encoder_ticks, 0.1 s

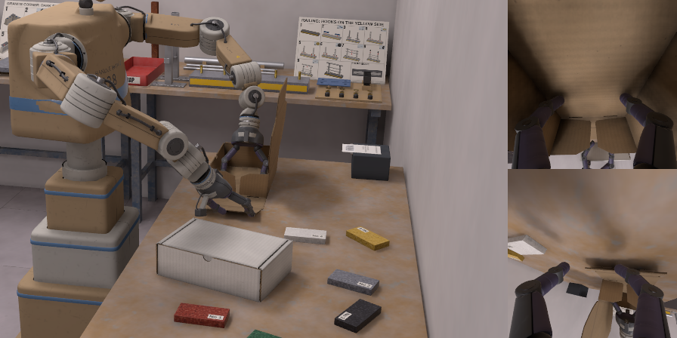R joints 91 59 -121 99 -17 5 -29, 480 -269 43, 42 54 -73, -88 43 -19, 69, tips 0 -43 146, 0 43 147. L joints 91 9 -117 70 -38 21 -22, 460 29 18, -1 -46 -89, 100 -2 0, 86, tips 0 51 146, 0 -52 146. Torso joints 446. Base. Camera 715 -2002 786, -10 94 -34, 99 12 3
3087,2719,676,3171,1852,2109,1714,69,0,-43,146,0,43,147,3087,2152,714,2839,1616,2282,1798,86,0,51,146,0,-52,146,446,0,0,2048

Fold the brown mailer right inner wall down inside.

3089,2718,677,3170,1850,2110,1716,70,0,-43,146,0,43,147,3078,2146,708,2832,1618,2276,1795,85,0,51,146,0,-50,148,445,0,0,2048
